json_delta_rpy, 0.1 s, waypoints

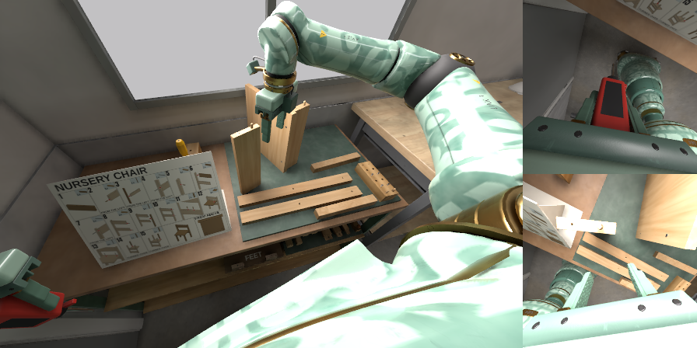R 464 -243 335, 5 1 -100, 48 -88 2, 62. L 317 323 237, -29 0 -96, -1 -100 0, 42. Base. Head -27 50. Camera 125 -35 627, 57 -29 -77, -45 -89 0

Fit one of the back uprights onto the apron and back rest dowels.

{"right": {"position": {"x": -41.9, "y": -22.1, "z": -24.4}, "rotation": {"roll": -0.6, "pitch": 1.0, "yaw": 9.0}}, "left": {"position": {"x": 0.4, "y": 0.8, "z": 0.3}, "rotation": {"roll": -0.2, "pitch": -0.4, "yaw": 0.0}, "grip": 0.29}, "base": {"forward": -0.3, "left": 0.1, "turn_left": 0.0}, "head": {"pan": 0.3, "tilt": 0.0}}
